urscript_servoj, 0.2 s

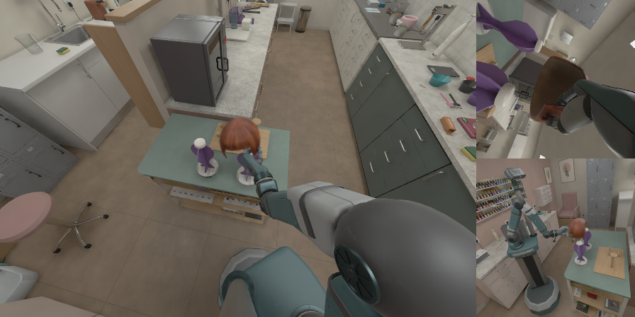R joints -77 25 137 -71 -70, 210 538 375, 73 65 -22, -59 76 27, 1, tips 13 37 124, 21 51 125, 4 56 126. Torso joints 773. Base. Head 63 57. Camera -29 234 891, 25 48 -84, 89 -46 0
servoj([-1.3458, 0.4363, 2.3828, -1.2415, -1.2137])
rq_move(252)
set_thumb([0.013, 0.037, 0.124])
set_index([0.021, 0.051, 0.125])
set_middle([0.004, 0.056, 0.126])
set_torso([0.773])
set_base([0.000, 0.000, 0.0000])
set_head([1.0983, 1.0010])

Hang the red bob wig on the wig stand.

servoj([-1.3875, 0.3943, 2.4004, -1.2227, -1.2164])
rq_move(255)
set_thumb([0.021, 0.052, 0.119])
set_index([0.020, 0.045, 0.122])
set_middle([0.004, 0.046, 0.121])
